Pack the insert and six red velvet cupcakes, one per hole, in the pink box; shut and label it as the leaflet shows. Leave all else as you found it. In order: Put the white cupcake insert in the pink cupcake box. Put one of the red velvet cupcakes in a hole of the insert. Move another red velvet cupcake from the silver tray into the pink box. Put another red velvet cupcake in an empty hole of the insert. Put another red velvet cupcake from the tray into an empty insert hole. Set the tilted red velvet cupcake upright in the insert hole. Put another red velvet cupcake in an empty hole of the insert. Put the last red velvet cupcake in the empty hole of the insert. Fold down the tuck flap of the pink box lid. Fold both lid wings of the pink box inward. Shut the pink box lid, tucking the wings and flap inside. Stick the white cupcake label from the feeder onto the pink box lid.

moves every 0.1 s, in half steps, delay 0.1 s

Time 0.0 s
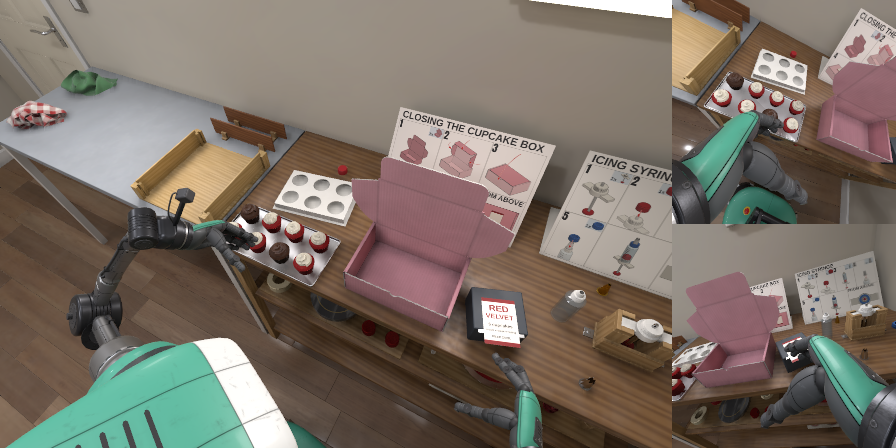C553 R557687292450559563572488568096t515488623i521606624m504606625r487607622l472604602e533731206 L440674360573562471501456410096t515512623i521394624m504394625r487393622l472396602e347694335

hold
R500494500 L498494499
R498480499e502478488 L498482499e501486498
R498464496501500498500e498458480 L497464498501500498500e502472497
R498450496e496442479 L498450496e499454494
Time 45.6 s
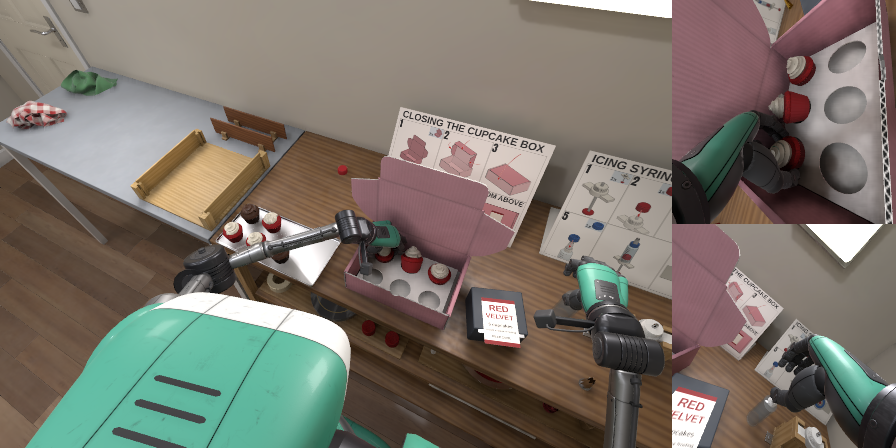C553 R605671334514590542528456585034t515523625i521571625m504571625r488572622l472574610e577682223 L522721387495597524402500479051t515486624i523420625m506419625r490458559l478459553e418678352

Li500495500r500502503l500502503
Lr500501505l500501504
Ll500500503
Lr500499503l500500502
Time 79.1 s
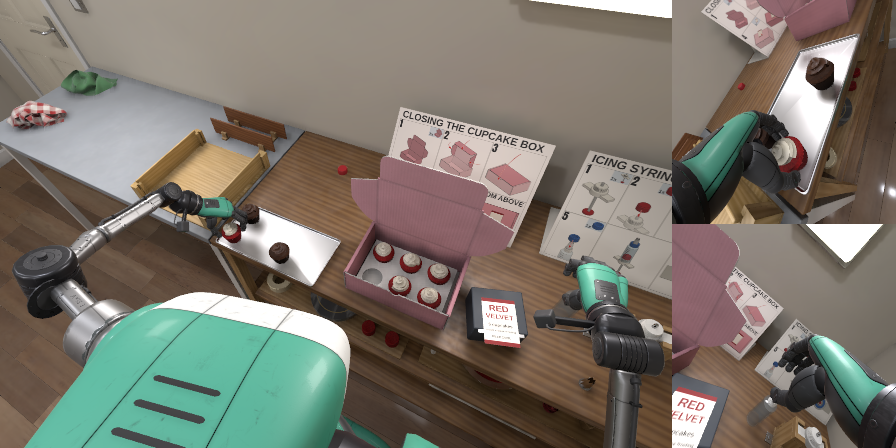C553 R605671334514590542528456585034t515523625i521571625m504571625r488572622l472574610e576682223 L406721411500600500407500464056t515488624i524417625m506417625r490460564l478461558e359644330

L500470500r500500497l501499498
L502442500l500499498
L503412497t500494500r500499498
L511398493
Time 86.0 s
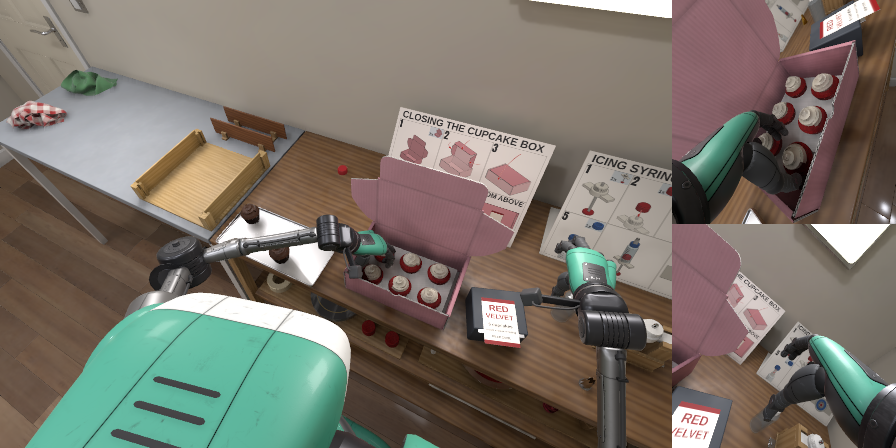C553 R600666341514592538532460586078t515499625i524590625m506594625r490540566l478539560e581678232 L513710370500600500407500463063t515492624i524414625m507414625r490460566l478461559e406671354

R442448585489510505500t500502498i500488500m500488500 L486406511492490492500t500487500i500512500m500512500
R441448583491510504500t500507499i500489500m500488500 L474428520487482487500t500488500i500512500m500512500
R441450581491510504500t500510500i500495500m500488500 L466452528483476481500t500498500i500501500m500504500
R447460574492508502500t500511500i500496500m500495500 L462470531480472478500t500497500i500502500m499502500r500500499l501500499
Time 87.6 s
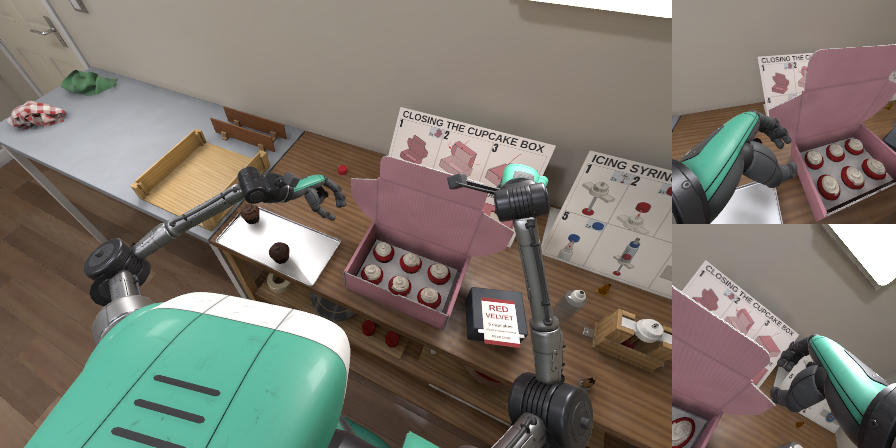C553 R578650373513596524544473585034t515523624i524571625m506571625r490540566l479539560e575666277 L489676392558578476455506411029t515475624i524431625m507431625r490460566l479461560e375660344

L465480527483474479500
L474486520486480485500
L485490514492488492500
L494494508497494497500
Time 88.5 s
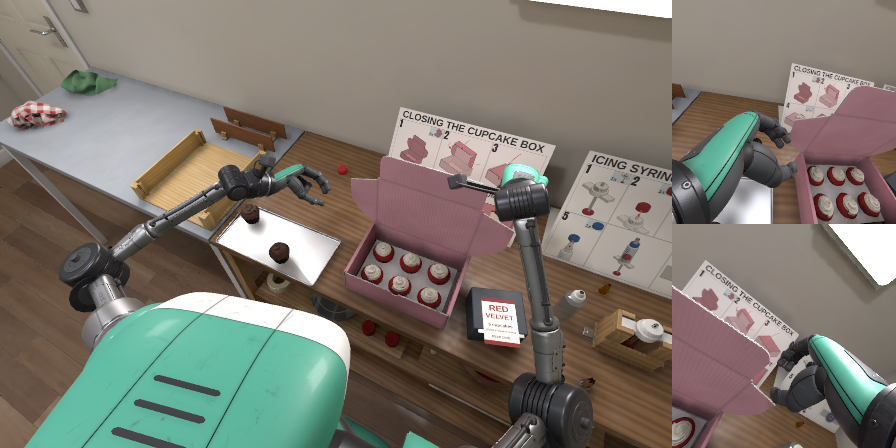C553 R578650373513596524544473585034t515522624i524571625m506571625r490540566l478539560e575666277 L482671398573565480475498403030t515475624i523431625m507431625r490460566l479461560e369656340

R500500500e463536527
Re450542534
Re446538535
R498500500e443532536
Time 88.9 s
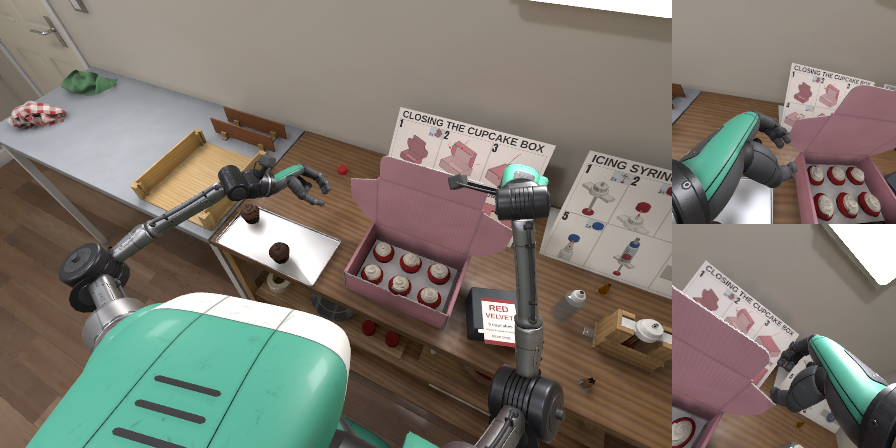C553 R578650373513596525544472585034t515522624i524571625m506571625r490540566l478539560e569671281 L482671398573565480475498403030t515475624i523431625m507431625r490460566l479461560e369656340

Re446528533
hold
R500500500
hold
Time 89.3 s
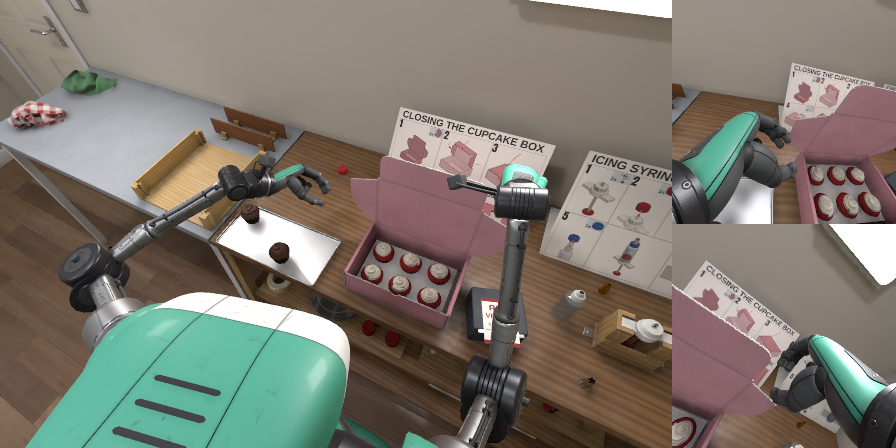C553 R578650373513596525544472585034t515522624i524571625m506571625r490540566l478539560e559676287 L482671398573565480475498403030t515475624i523431625m507431625r490460566l479461560e369656340

hold
hold
R480498513t500506500i500496500m500496500e499494504
R463498527e500486508
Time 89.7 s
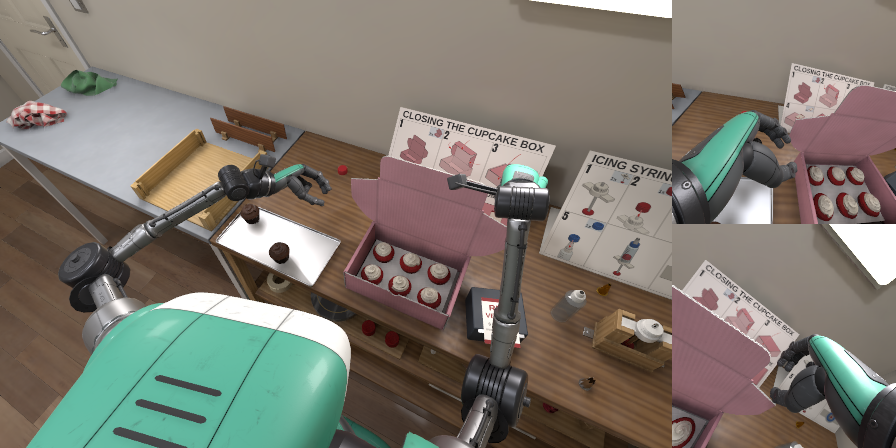C553 R578650373513596524544472585034t515522624i524571625m506571625r490540566l478539560e560676287 L482671398573565480475498403030t515475624i523431625m507431625r490460566l479461560e369656340

R450498532i500496500m500496500e500484510
R446500531t500505500i500496500m500496500e502482510
R441500530t500505500i500496500m500496500e500482510
R443498530i500496500m500496500e505476511
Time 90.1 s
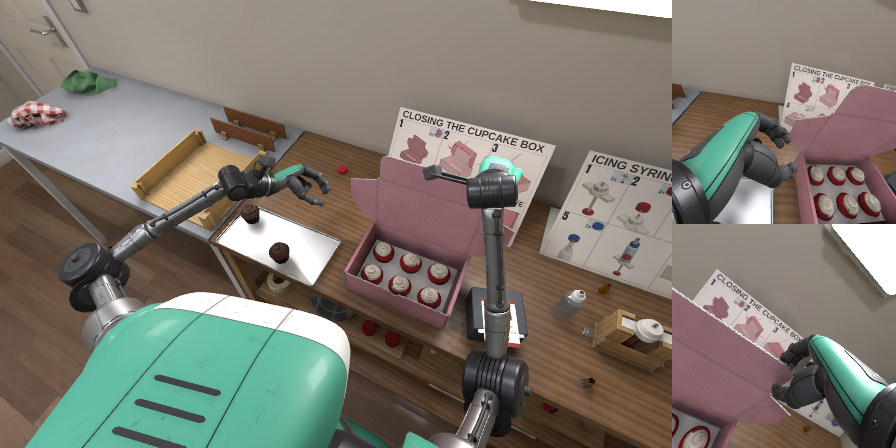C553 R569650379513596524544472585023t515529624i524567625m506567625r490540566l478539560e560673289 L482671398573565480475498403030t515475624i523431625m507431625r490460566l479461560e369656340

R443498528t500501499i500499500m500500501e505474511
R449500526t500508498i500496499m500496499r500500498l500500499e503476512
R461498519t499500500i500499500m500498500r500500499e496484509
R478500511t500504499i500498500m500497499
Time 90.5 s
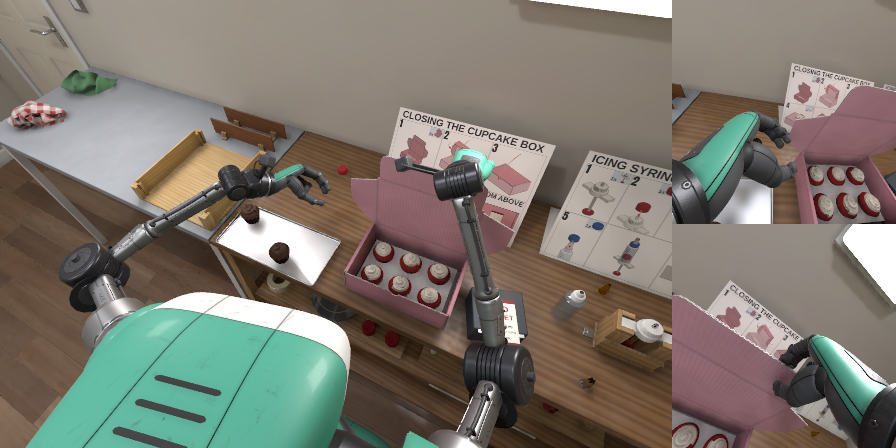C553 R557650385513596524544472585016t515533624i524563625m506564625r490540566l478539560e560668292 L482671398573565480475498403030t515475624i523431625m507431625r490460566l479461560e369656340

R491498504t501511497i499495499m500495498r500500498l501500498
Rt500498501i500499501m500500501r500500501l501500500
Rm500501501
Rt499497502i501498501m500498502
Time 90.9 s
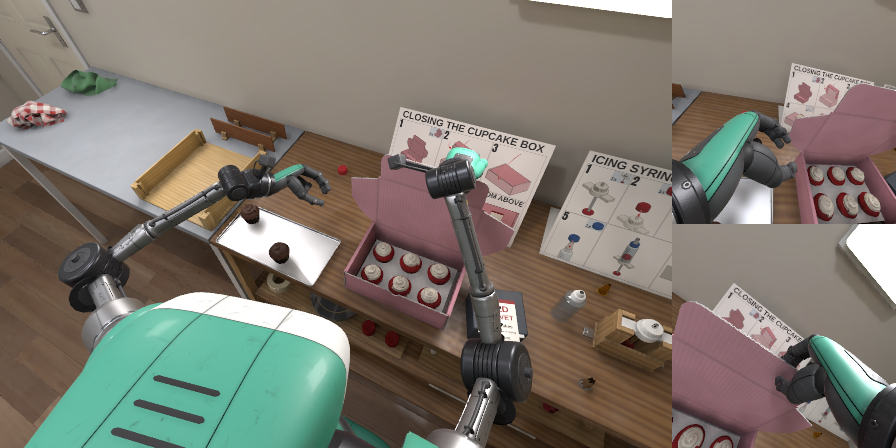C553 R554650387513596524544472585006t515539623i523560625m506559625r490540565l479539558e559667293 L482671398573565480475498403030t515475624i523431625m507431625r490460566l479461560e369656340

Rt500503501i500494500m500495501l500500501
Rt500505500i500493500m500495500
Rt500505500i500494500m500494500
Rt500502499i500498499m500498499
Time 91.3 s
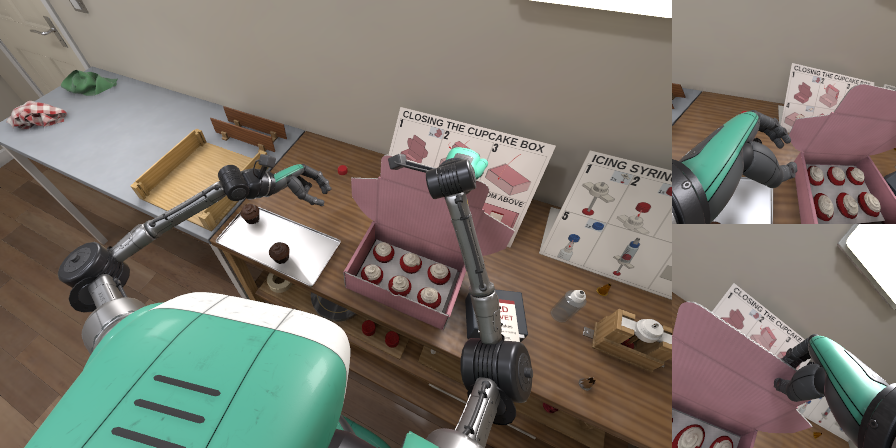C553 R554650387513596524544472585003t515538625i524556626m506556626r490540566l479539560e559667293 L482671398573565480475498403030t515475624i523431625m507431625r490460566l479461560e369656340

Rt502516494i498492496m499492496r500500498l500500499
Rt504530485i496486493m499486492r500500497l500500497
Rt506539478i495481491m499482489l501500497
R497498497505500497500t506537479r500500497
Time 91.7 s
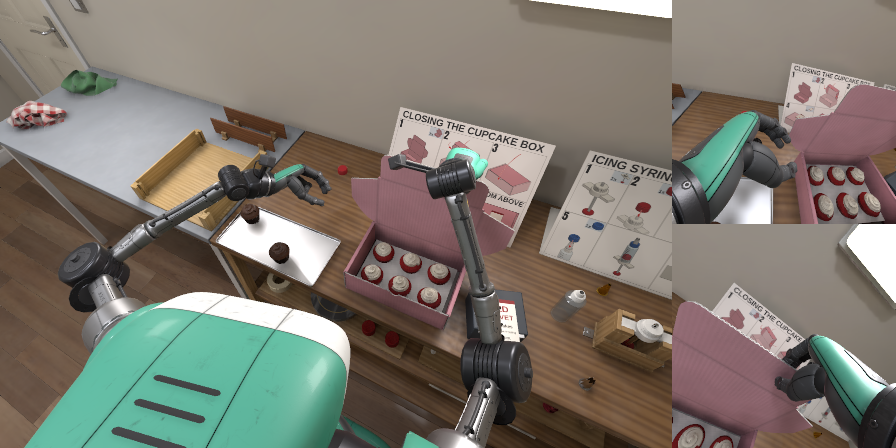C553 R554651387513596524544472585000t515540624i523553625m506554625r490540565l479539559e559667293 L482671398573565480475498403030t515475624i523431625m507431625r490460566l479461560e369656340

R493498489511500493500t505536479r500500497l501501497
R490500482518500490500m499482489
R488504476526500488500r500500497
R487506472529500485500i493481490r500500497l500500498
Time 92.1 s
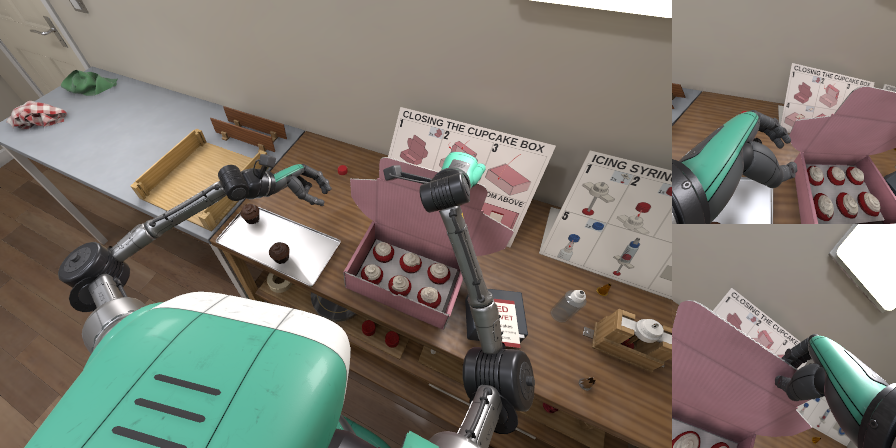C553 R553651385518593533543462582000t515542624i526553625m506554625r490540561l479540555e560670290 L482671398573565479475498403030t515475624i523431625m507431625r490460566l479461560e369656340

R487508472531500485500
R488510476531500485500r500501497l500500498
R491512478529500483500
R491514478529500483500
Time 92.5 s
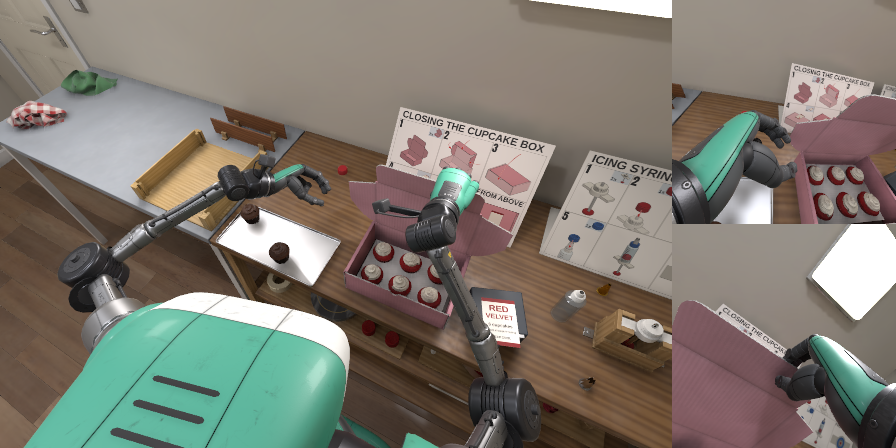C553 R551651380527580553537441571000t515542623i525554625m506554625r490540558l479540553e563680281 L482671398573565480475498403030t515475624i523431625m507431625r490460566l479461560e369656340

R491516478531500485500t505535480r499501499l500501499
R491520478531500485500
R490522476531500483500e507532441
R488524474529500483500i494480490r500502499l500501499
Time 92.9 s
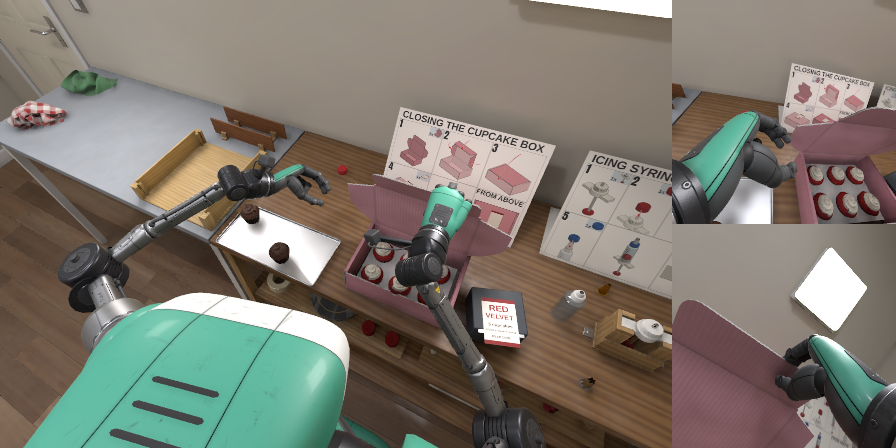C553 R548653375535564569530423556000t515542623i525554625m506554625r490541557l478541552e564688270 L482671398573565480475498403030t515475624i523431625m507431625r490460566l479461560e369656340

R488528474529500483500
R487532472531500483500
R487536472531500483500
R490538476527500485500
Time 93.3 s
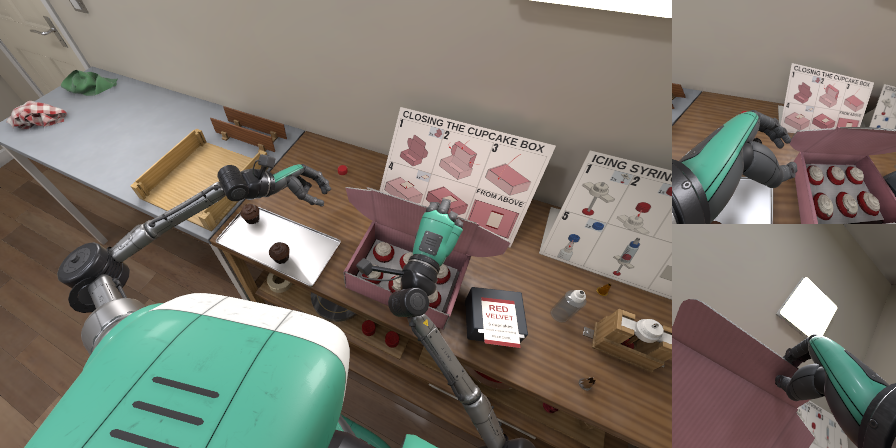C553 R546655370541546579521411540000t515542623i525554625m506554625r490543556l478542551e564694258 L482671398573565480475498403030t515475624i523431625m507431625r490460566l479461560e369656340

R492540483522500489500
R496536493512500491500t502518492i497489495m499490494
R500530500t500499500i500499500m500499500e501502485
R502528501t500498500i500501500m500501500e503500493
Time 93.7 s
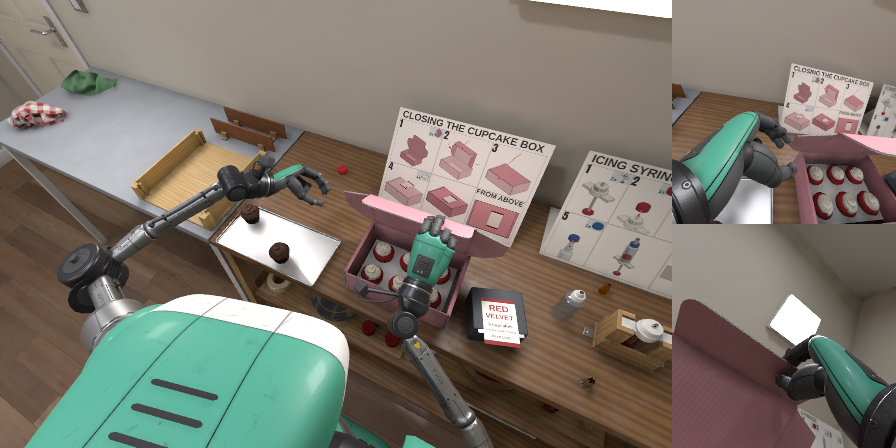C553 R543659365544528586513404525000t515543623i525555626m506555625r490543556l478542551e562698249 L482671398573565480475498403030t515475624i523431625m507431625r490460566l479461560e369656340

R502528501t500497501e500500492
R500528500497502503500e498502492
R500528500495500503500t500498500i499497498m500497498e498502492
R500532500493500504500t500494500i498500498m500500498r500499502l500499501
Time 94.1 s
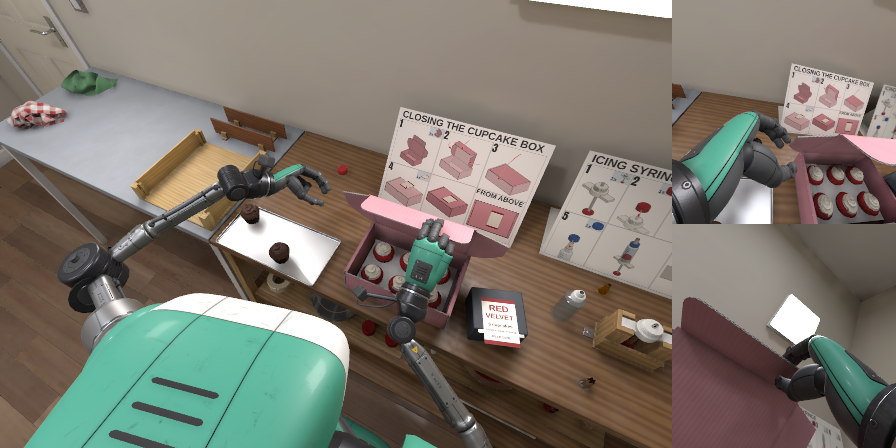C553 R542663363544527585513404524005t515541624i526561627m507561627r490543556l478542551e563698247 L482671398573565480475498403030t515475624i523431625m507431625r490460566l479461560e369656340

R502532501493500504500t500488500i499507498m499506497
R503530503493500504500t500493501i498500498m499500498r500497504l501498505
R502528501491500504500t500491501i498503498m499503498r500498506l500499504
R502528501489500505500t500494501i497500499
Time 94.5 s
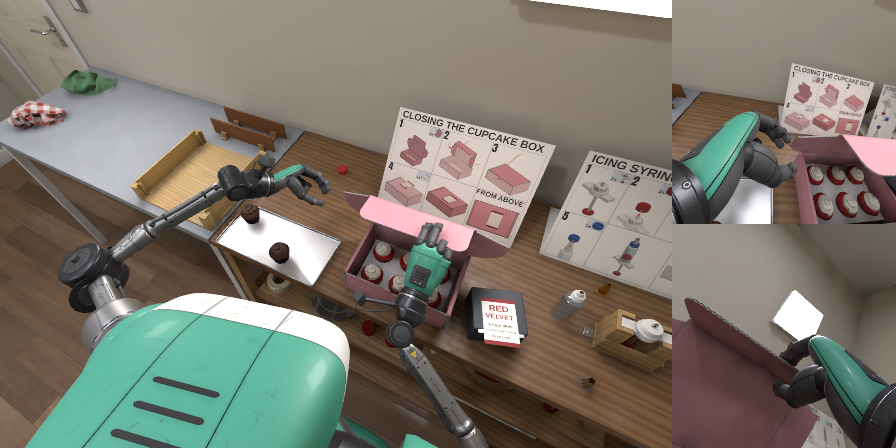C553 R542667363543531585514405528021t515532624i525567625m506567625r490541559l478540553e562699245 L482671398573565480475498403030t515475624i523431625m507431625r490460566l479461560e369656340

R502530501487502505500t500490500i497506499m500506498l500500502
R506536507485502508500t500494500i498501499m500502499r500500504
R509542514482500510500t500493500i499503500m500504500l501500502
R516544525480500511500
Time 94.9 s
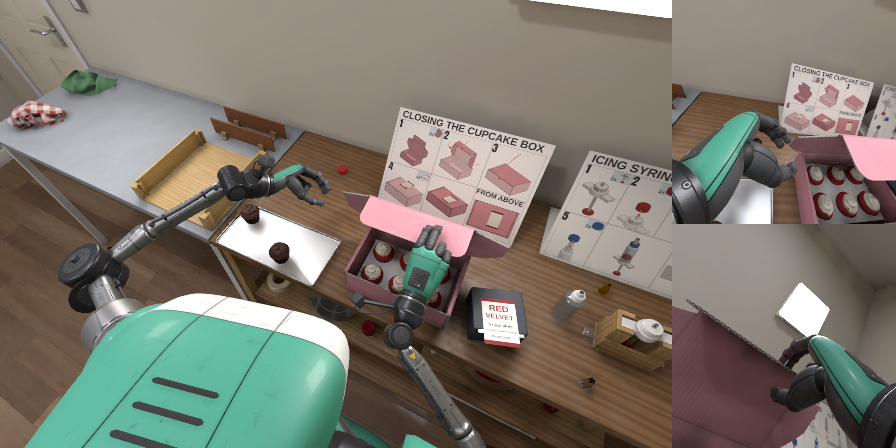C553 R541672362542539582518408535037t515523624i522575624m506576624r490540564l478540556e562699244 L482671398573565480475498403030t515475624i523431625m507431625r490460566l479461560e369656340

R523540536481502508500r500500501l500500502
R524532540487502505500m500495500
R521524536491500504500i500496500m500494500e503494522
R516514525m500493500l501500501e504492518
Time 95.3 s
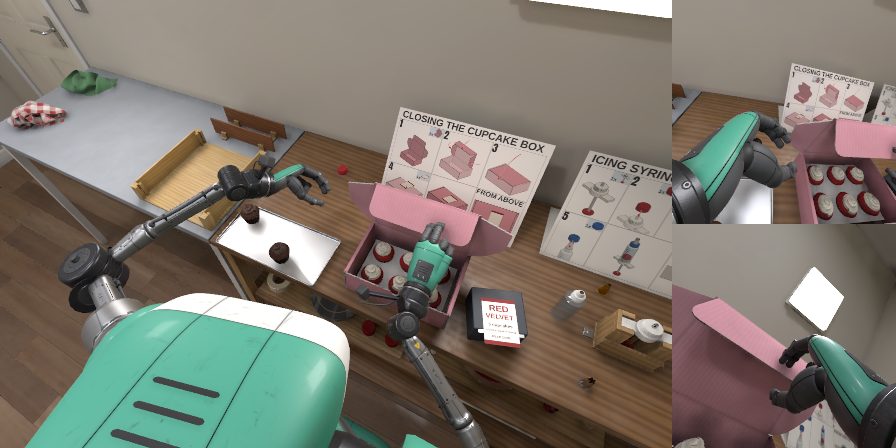C553 R545678368540548578522412543043t515520625i522577625m506579625r490540566l478540558e561699247 L482671398573565480475498403030t515475624i523431625m507431625r490460566l479461560e369656340

R509510514i501497500
R505506505i501498500m500494499
Ri501500500l500499501
Rm500495499
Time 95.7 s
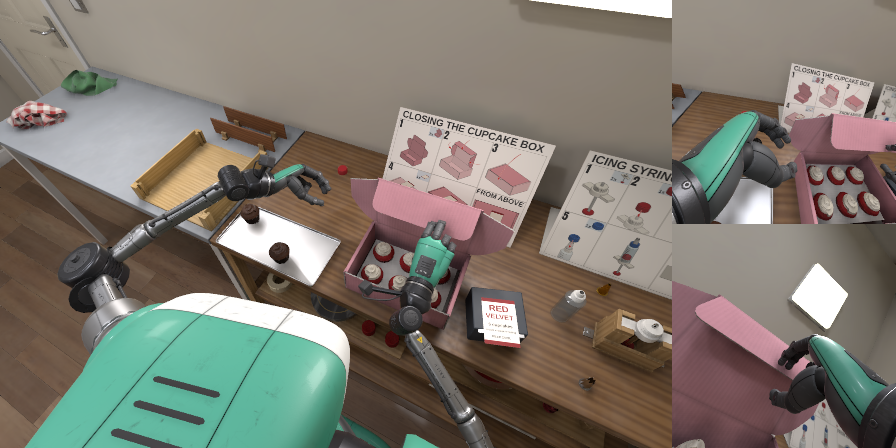C553 R546679370539549578522413544039t515520625i523573625m506574625r490540566l479540559e562699249 L482671398573565480475498403030t515475624i523431625m507431625r490460566l479461560e369656340

hold
R499498494
R488488476m501498500
R482474457499502502500
R479466445497500505500
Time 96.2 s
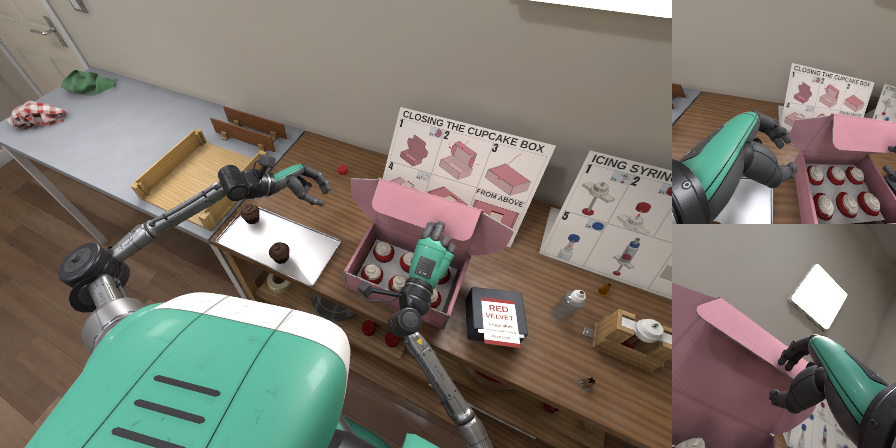C553 R545678368539550577522413544038t515520625i523574625m506572625r490540566l479539560e562699248 L482671398573565480475498403030t515475624i523431625m507431625r490460566l479461560e369656340

R496468448494498512500t500505500i500496501m500496501e518488473
R525476457493494524500m499500501e533476466
R548482468491492533500t500501500i500499500m499500500e540468460
R558488476490492535500t500507499i500497499m499497499r500500499l500500499e542462458
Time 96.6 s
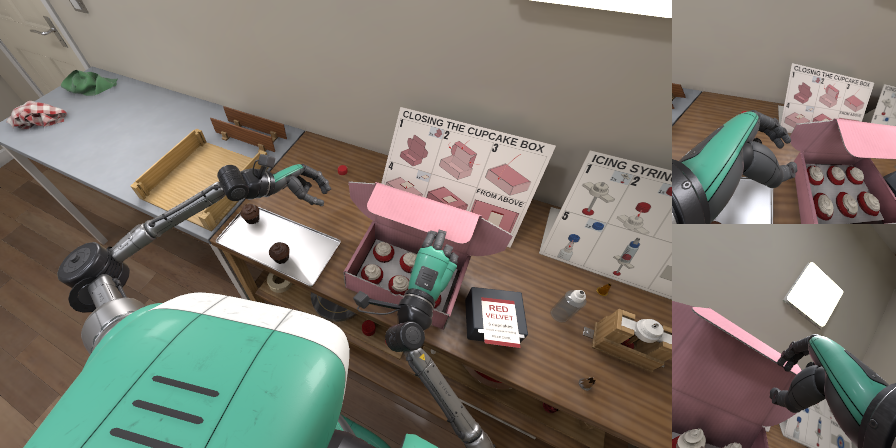C553 R544672358533555577529417547034t515523625i524572626m507570626r490540566l479539560e565697242 L482671398574565480475498403030t515475624i523431625m507431625r490460566l479461560e369656340

R561490480490492535500t500501500m500498500r500500501l501500500e542456458
R560492482490492535500i500496500e543450455
R560494482490492537500i500497500r500500501
R561492482492492537500i500497500
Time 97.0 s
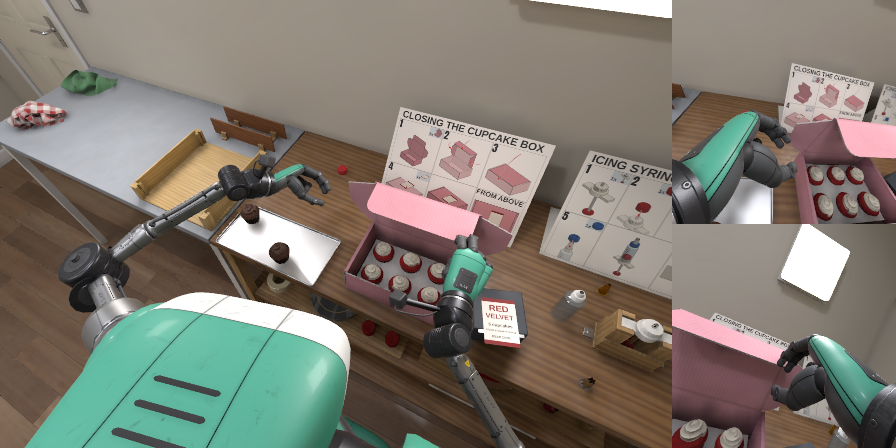C553 R555670353513566574545430555029t515526624i524570625m506569625r490540566l479539560e574688233 L482671398573565480475498403030t515475624i523431625m507431625r490460566l479461560e369656340

R561494480490492535500
R559492480490492535500i500501500
R558492483490492537500
R558492486492492537500e525424459
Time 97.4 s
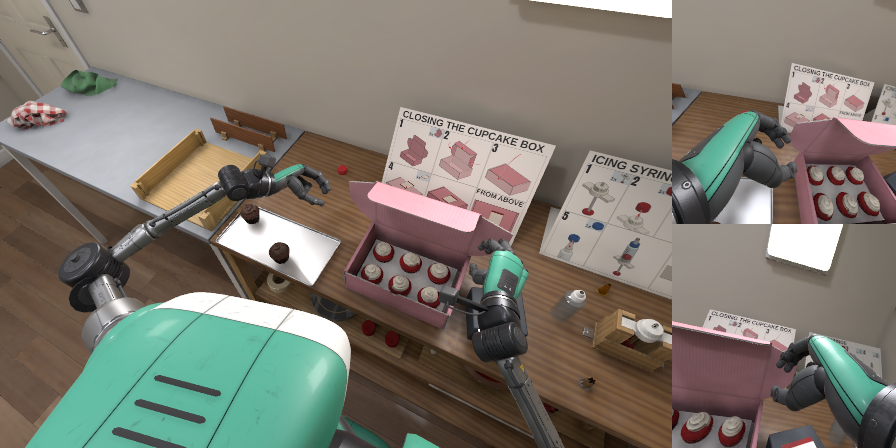C553 R567669349491572569557447563029t515525625i524568625m506569626r490540566l479539560e581675223 L482671398573565480475498403030t515475624i523431625m507431625r490460566l479461560e369656340

R560496492492490535500e521428475
R560498503490490535500e517448492
R561500517490492537500e512480516 L509500510502500500500
R561506531492494537500 L525502527505500497500
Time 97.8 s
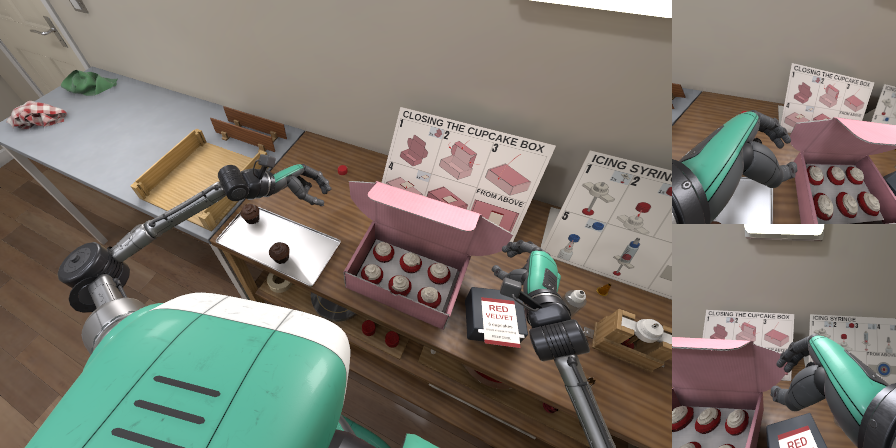C553 R577669347471572563563465569030t515525625i524569625m506569626r490540566l479539560e585662217 L482671398573565480475498403030t515475624i523431625m507431625r490460566l479461560e369656340

R554512545493494532500 L537502543509500494500
R545514553492492527500 L542502550511500493500
R532512548494494520500 L537502545509500496500
R520508532497496513500 L525500529505500497500
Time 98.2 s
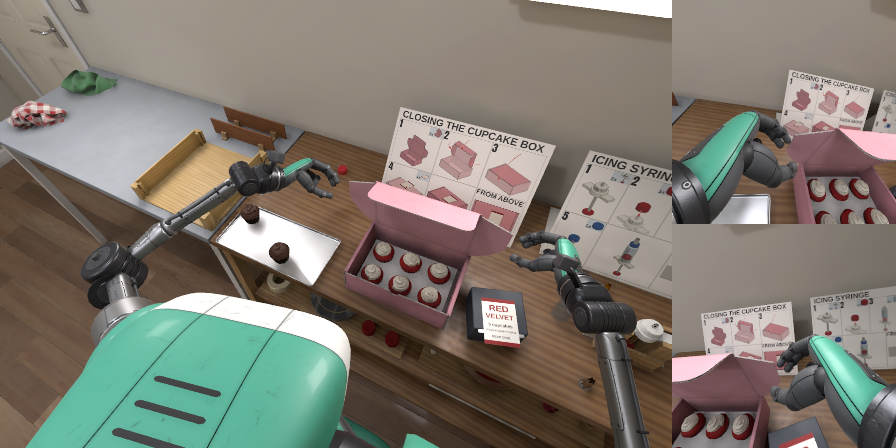C553 R588670354451566557566485574030t515525625i524569625m506569626r490540566l479539560e586667229 L488671404575564482474503403030t515475624i523431625m507431625r490460566l479461560e376662344

R509504514497500507500 L511500514503498497500
hold
L500498498
hold
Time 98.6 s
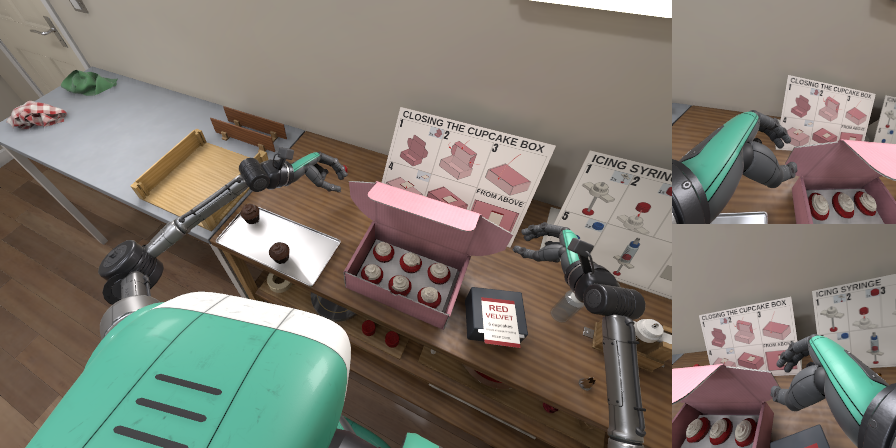C553 R591671360444563554565493576030t515525625i524569625m506569626r490540566l479539560e585670236 L493672410576563485475507404030t515475624i523431625m507431625r490460566l479461560e381665347

hold
R489512515500494500500t500505500i500495500m500494500 L513514505500502500500t500496500i500504500m500505500
R478524528500488500500 L528526508
R473532533t500505500i500495500m500494500 L538534506500502500500t500496500i500504500
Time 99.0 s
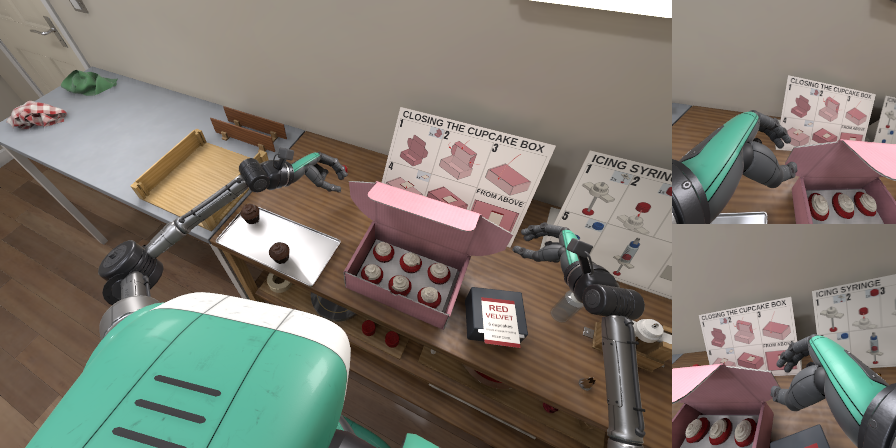C553 R591672361444563553564493576028t515525625i524569625m506568626r490540566l479539560e585671237 L493672410576563485474508404029t515475624i523431625m507431625r490460566l479461560e382665347

R474530529t500503499i500499499m500498499r500500499 L537532500t500496500i500504500m500503500
R478524519t500507498i499497499m500497498r500500498l500501498 L530524495t500499500i500501500m500501500
R484514510t500501500i500499500m500499500r500500499l499500500 L519516494t500495499i500502500m500503499r500500498l500500498
R493506504t500503499i500498500m500497500l500500499 L509508496t500501500i500499500m499500500r499500500l501500500
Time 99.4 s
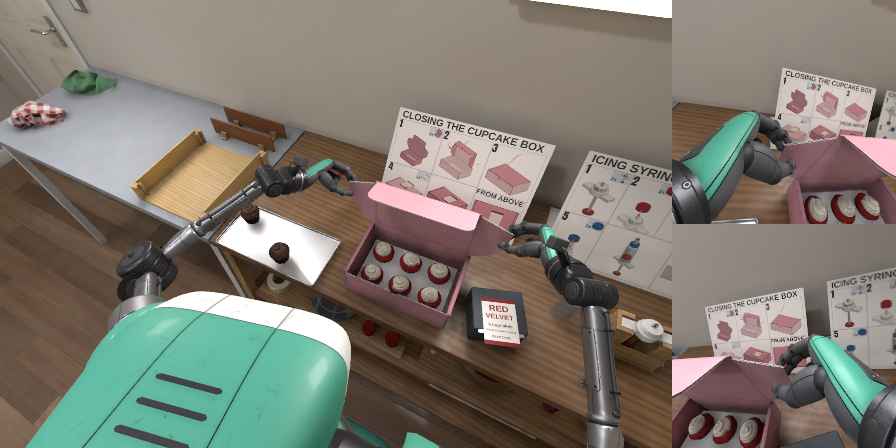C553 R585678367441563551561493579017t515531624i524564625m506562625r490540566l479539560e583674242 L501679410576563484473508404019t515470624i523436625m506437625r490460566l479461560e387670348

R497502503t500505498i500497499m500496499r500501498l500500498 Lt500497499i500502499m500502499r500500499l500500499
Rt500499500i500499500m500501500r500500501l500500501 Lt499501501i500501500m500500501r500500501l500500501
Rt500498502m500498501l500500501 Lt500499500m500501500
Rt500498502i500499501m500497501 Lt500495499i500502500m500502500r500500498l500500499
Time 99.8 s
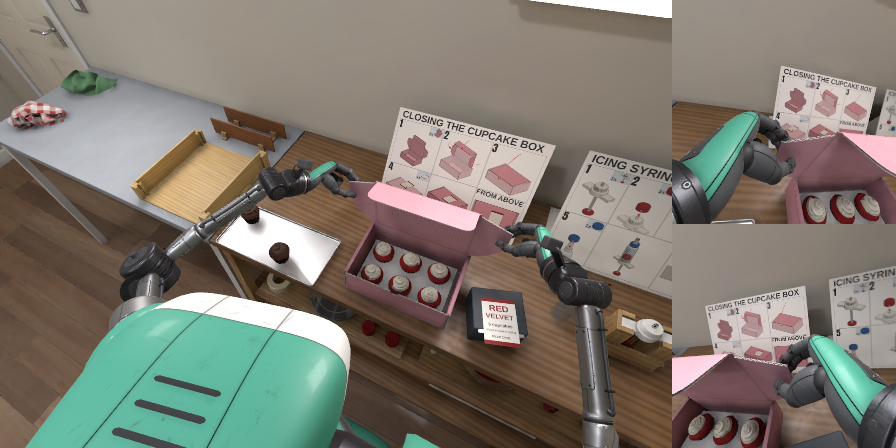C553 R584679367442563551561493579010t515536622i523561624m506559624r490540564l479539558e583675243 L502680410576563484473508404016t515468624i523437625m506438625r490460565l478461559e388670349

R500498498t500502501i500497501 Lt500497500i500503500m500504500r500500501l501500500
Rt500505500i500496500m500494500 Lt500497500i500504500m500504500r500500501
Rt500505500i500495500m500499500 Lt500499501m500504500
Rt500505500i500494500 Lt500497500i500504500m500505500
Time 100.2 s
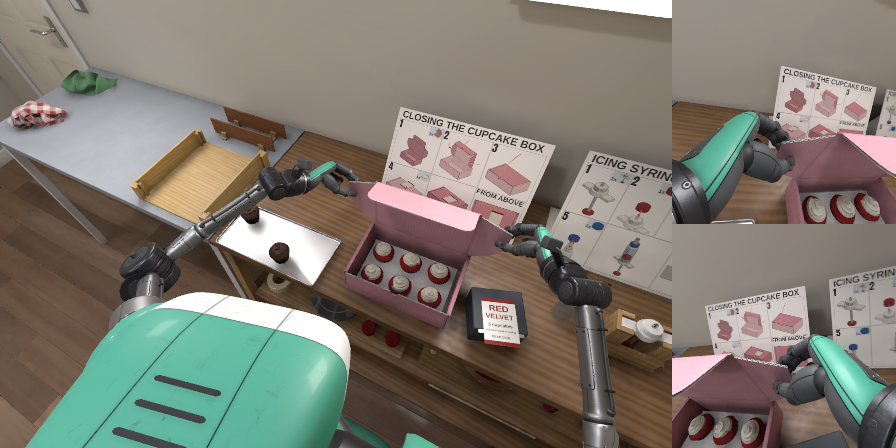C553 R584679367442563551561493579008t515535624i524559626m506557626r490540566l478539559e583675243 L502680410576563484473508404010t515465624i523440625m506441625r490460566l479461559e388670348

Rt500505500m500502499 Li500504500
Rt500505500i500494500 Lt500496500i500504500m500505500
Rt500502499i500498499m500498499 Li500504500m500501500
Rt500505498i499496498m500495499r500500499l500500499 Lt500501500i500504500
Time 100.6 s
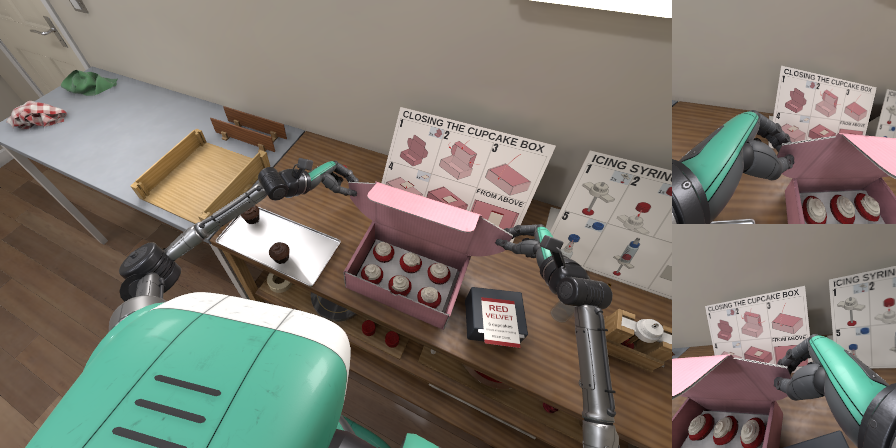C553 R584679367442563551561493579002t515539625i524554626m506557625r490540566l478539559e583675243 L502680410576563484473508404004t515463624i523444625m506445625r490460566l479461559e388670349

Rt501509496i498495497m499493498r500500497l501500497 Lt499500500m500501499
Rt501511496i498494498 Lt500496498i500501499m500504498r500500499
Rt501512496r500500497 Lt501490497i499502498m500506497r500500497l500500498
Rm500495498r500500497l501501497 Lt501488496i499503498m499506497l500500497
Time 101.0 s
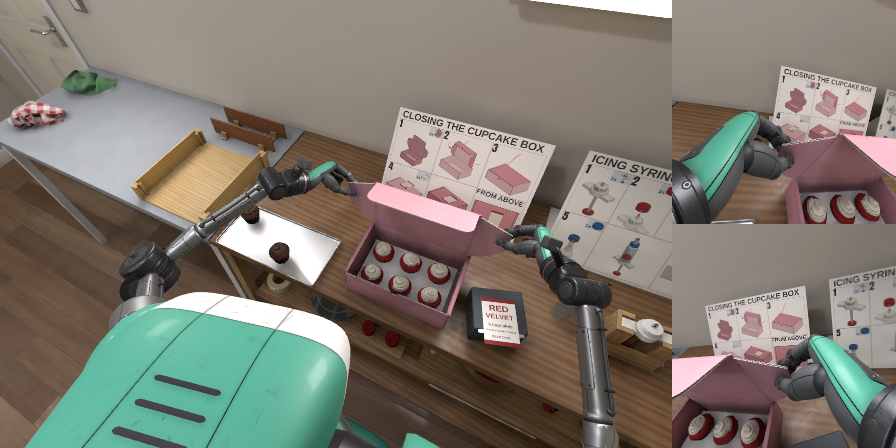C553 R584679367442563551561493579000t515540624i523553625m506555625r490540564l479539558e583675243 L502680410576563484473508404002t515463624i524448625m506445625r490460566l479461559e388670348

Lr500500497
R499500496500508500500t501511496r500500497 L497500497500492500500t501490497m499506498r500500497l501500497
R496502491500518500500r500500497l500500498 L496500491498482500500r500500497
R490502484500528502500 L494502483498472500500m500507497r500500497l501499498
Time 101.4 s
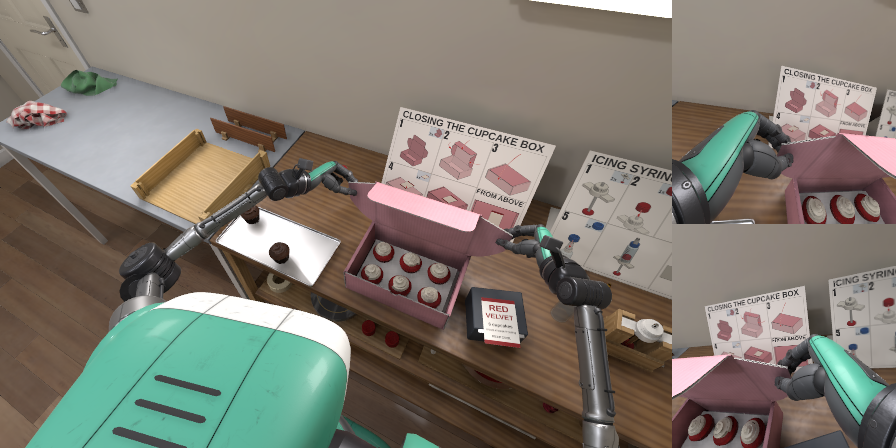C553 R584679367443563552563493578000t515541624i523553626m506555625r491540561l479540554e583675242 L502680410577563485475508403000t515461624i523448624m506446625r490460563l479461556e388670348

R485502479500534502500r500501497l500500498 L493504477498466499500r500500497l500500498
R481504478500538502500 L494504473500464498500
R477504479500538502500 L497504470500462498500r500499497l500500498e506524488
R473504482501538504500m499492497r499501499l500501499 L501504467500462498500
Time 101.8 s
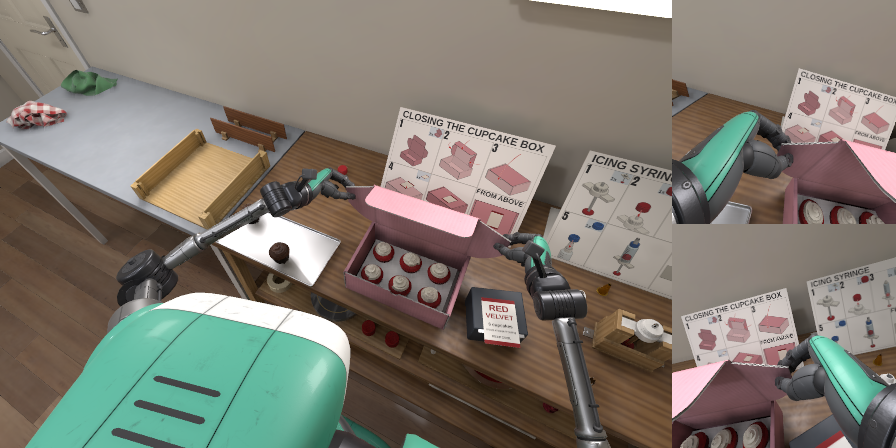C553 R582679364453562563576493564000t515541624i523553626m506556626r491540558l479540552e583676236 L501680406579562499494507400000t515461624i523448624m507445626r490460560l479460554e386674346

R467502483501536504500t503510497m499492496 L506504462498464499500
R460502485501536504500 L512506456497466497500i500502499m499510495r499499499l500499499
R452502487501534504500t504509497m500491496r500502499l500501499 L518504455497466497500
R447504492501532504500 L525506455498468499500t503493498r499499499
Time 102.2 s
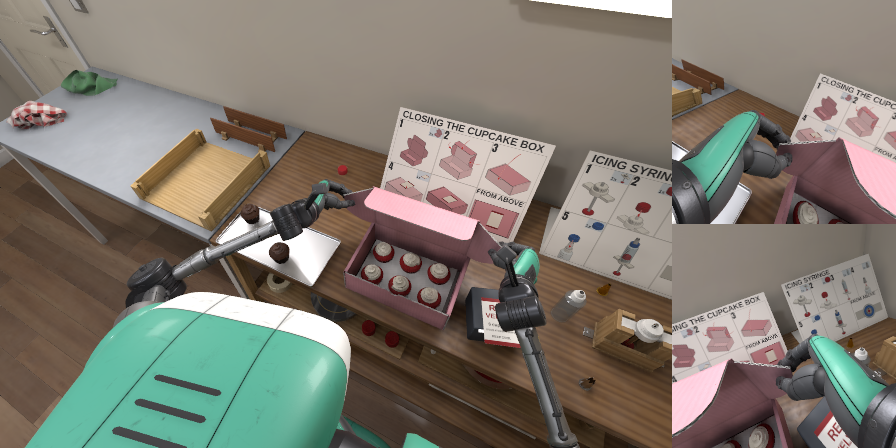C553 R578680361471561574591494541000t513542624i523553626m506557626r490541557l479541551e578682235 L500680401577561520520506402000t514460623i523448624m507444626r491459557l479460552e390680344

R449504500500530502500i499492497m500493497 L529506458498470499500
R450502507500528502500e467532555 L537506463498474499500i498505498r500498499l500499499
R451502511500526502500i499492497m499496498e469526561 L540506468498476500500m499506497
R456502514500520502500 L536506477498480500500
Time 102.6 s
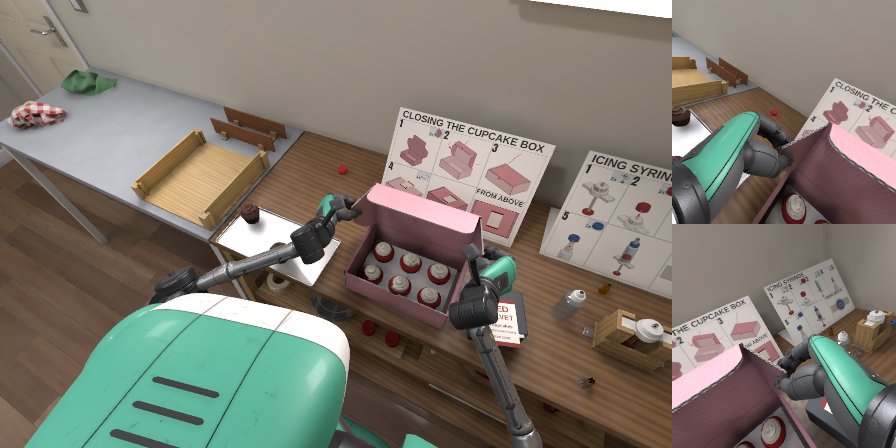C553 R569680359490559580599495516000t516540624i524556626m506553624r490543556l478542551e572690243 L504680392571559538544504410000t516461624i524446625m507448624r490458556l478459551e403687343

R465502516499514502500t499511496m500498499 L531506483498486500500
R476502514 L521506491498494500500t499490497i500504499m499503499
hold
hold
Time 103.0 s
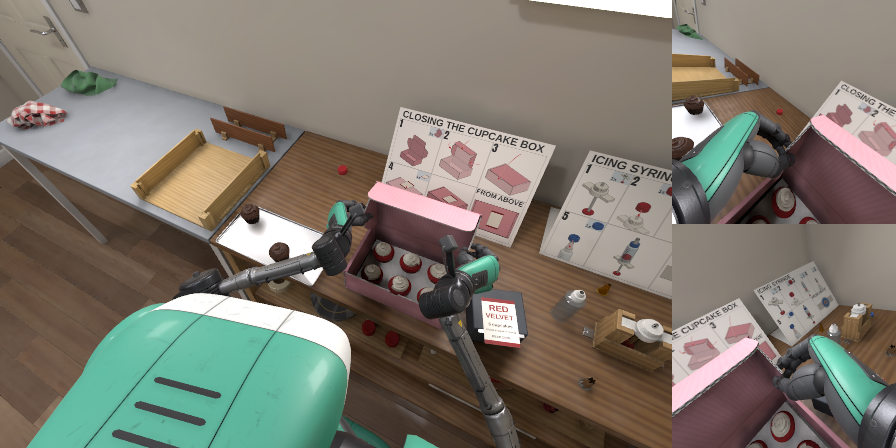C553 R564680361500559581600496503001t518540624i525559627m506554625r490543556l478542551e567694252 L509680389567558546554504416001t517462624i523444625m506448624r490457556l478458551e414690344

Rt497510497 L508506498
R493502506t497507497i498490497m500498499 L506506499t498493498i499505499m500503499
R500498498t499503499i499497499m500499500 L496502501t499498499i500502499m500501499
R507494488500492500500t500500499i500501500m500501500 L486498501499506502500t500501500i500499500m500499500
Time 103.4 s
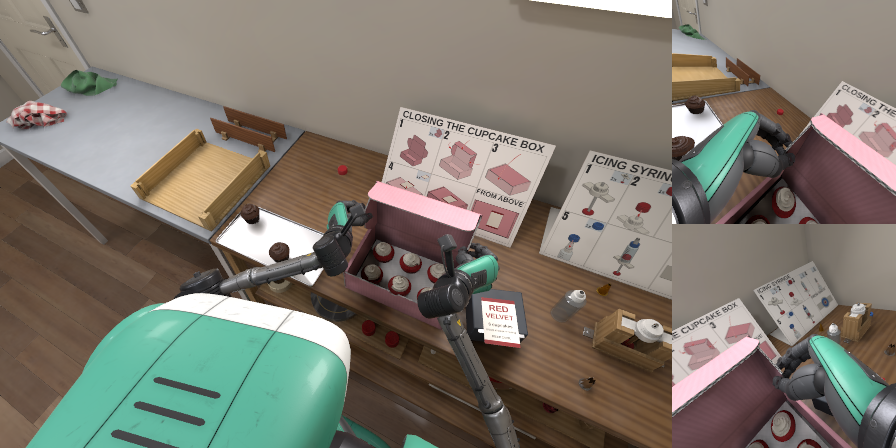C553 R564680361500559581600496503002t518540624i525559627m506554625r490543556l478542551e567694252 L509680389567558547555504417001t517462625i524443626m506448625r490457556l478458551e414690343

R516488480500488498500t500499500 L472490502499512502500t500501500
R526480469498484499500t501498500i500502500m500502500 L460482503500516502500t500502500i500498500m500498500e437480502
R533474464498478499500t500497501i500502500m500502500 L450474505500520502500t500503500i500498500m500498500
R537470463500476498500m500502500 L448470508500524502500
